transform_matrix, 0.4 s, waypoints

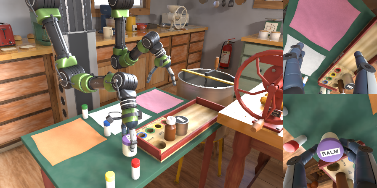R 635 -172 74, 0 0 -100, -91 41 0, 48, tips 0 -33 145, 12 32 146, -12 32 146. L 413 240 163, 0 0 -100, 86 51 0, 126, tips 0 75 145, 12 -74 147, -12 -74 147. Base. Camera 1152 -595 582, -67 62 -41, 67 74 2
right matrix: -0.412 -0.911 0.001 0.635 -0.911 0.412 -0.003 -0.172 0.002 -0.003 -1.000 0.074; gripper: 0.048; thumb: 0.000 -0.033 0.145; index: 0.012 0.032 0.146; middle: -0.012 0.032 0.146
left matrix: -0.510 0.860 -0.004 0.413 0.860 0.510 0.001 0.240 0.003 -0.003 -1.000 0.163; gripper: 0.126; thumb: 0.000 0.075 0.145; index: 0.012 -0.074 0.147; middle: -0.012 -0.074 0.147
base: 0.000 0.000 0.000

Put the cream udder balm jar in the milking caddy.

right matrix: -0.350 -0.937 0.000 0.654 -0.937 0.350 -0.002 -0.130 0.002 -0.001 -1.000 0.120; gripper: 0.033; thumb: 0.000 -0.019 0.141; index: 0.012 0.019 0.144; middle: -0.012 0.019 0.143
left matrix: -0.510 0.860 -0.004 0.413 0.860 0.510 0.001 0.240 0.002 -0.003 -1.000 0.163
